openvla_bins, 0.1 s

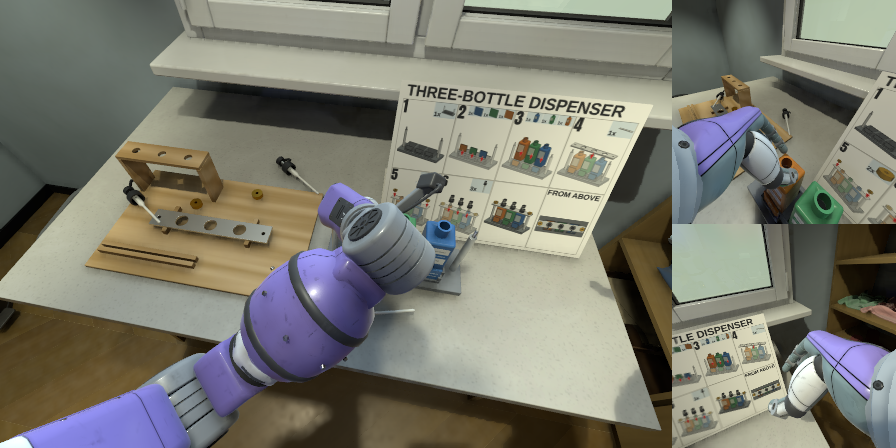R 465 0 405, -42 7 90, 74 -55 39, 31, tips 15 15 124, 15 78 125, 6 43 74, -10 40 66. L 47 -22 522, 37 9 93, 79 49 -36, 17, tips 16 -24 124, 15 -67 126, 6 -44 64, -10 -43 56. Base. Head 3 54. Camera 572, 0 -58 -81

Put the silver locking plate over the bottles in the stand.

128 128 128 128 128 128 80 128 128 128 128 128 128 128 128 128 128 128 128 128 125 124 128 128 128 62 128 127 128 128 128 127 128 129 131 128 128 129 128 128 128 128 128
